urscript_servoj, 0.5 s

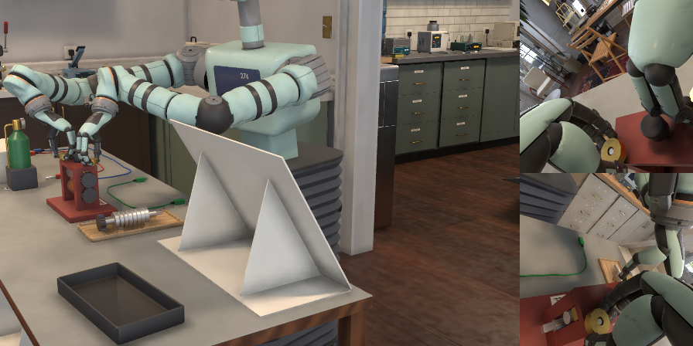R joints 78 35 -37 54 141 -123 -36, 578 -132 136, 0 0 -100, -37 93 0, 23, tips 12 20 104, 17 57 106, 3 54 105. L joints 85 13 -54 77 84 -138 141, 561 -28 136, 0 0 -100, -91 -43 0, 23, tips 10 -20 105, 19 -56 105, 3 -55 105. Torso joints 212. Base. Camera 1356 1342 496, -68 -68 -25, -71 71 0
servoj([1.3589, 0.6142, -0.6440, 0.9393, 2.4570, -2.1486, -0.6341]) # right
rq_move(181) # right
set_thumb([0.012, 0.020, 0.104]) # right
set_index([0.017, 0.057, 0.106]) # right
set_middle([0.003, 0.054, 0.105]) # right
servoj([1.4806, 0.2300, -0.9436, 1.3513, 1.4727, -2.4108, 2.4603]) # left
rq_move(182) # left
set_thumb([0.010, -0.020, 0.105]) # left
set_index([0.019, -0.056, 0.105]) # left
set_middle([0.003, -0.055, 0.105]) # left
set_torso([0.212])
set_base([0.000, 0.000, 0.0000])

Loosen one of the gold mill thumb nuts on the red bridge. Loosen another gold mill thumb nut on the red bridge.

servoj([1.1408, 0.8544, -0.6566, 1.5843, 1.7369, -1.4690, 0.3358]) # right
rq_move(154) # right
set_thumb([0.013, 0.017, 0.104]) # right
set_index([0.017, 0.063, 0.105]) # right
set_middle([0.003, 0.061, 0.105]) # right
servoj([1.3209, 0.4334, -0.8059, 1.5312, 1.3434, -1.6415, 1.0124]) # left
rq_move(151) # left
set_thumb([0.012, -0.016, 0.104]) # left
set_index([0.019, -0.061, 0.105]) # left
set_middle([0.004, -0.061, 0.105]) # left
set_torso([0.213])
set_base([0.000, 0.000, 0.0001])
